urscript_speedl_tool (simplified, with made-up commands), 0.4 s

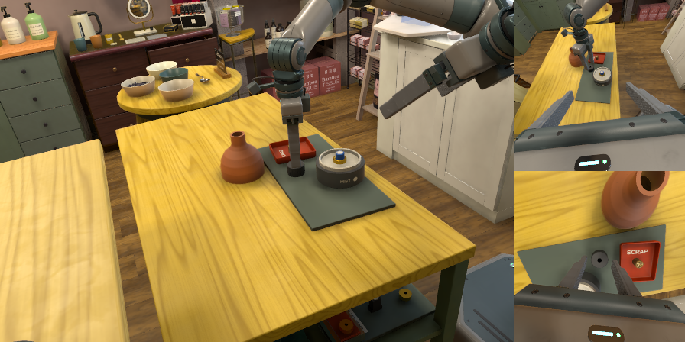R 39 508 919, 0 100 0, 2 0 100, 60. L 248 285 677, -38 67 64, 86 0 51, 128. Camera 568, -6 51 86, 99 12 0

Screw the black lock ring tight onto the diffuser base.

right: speedl(in_tool([0.000, 0.001, 0.058, 0.00, 0.00, 0.00]), a=5)
right: rq_move(136)
left: speedl(in_tool([0.000, -0.001, 0.001, 0.00, 0.00, 0.00]), a=5)
left: rq_move(0)
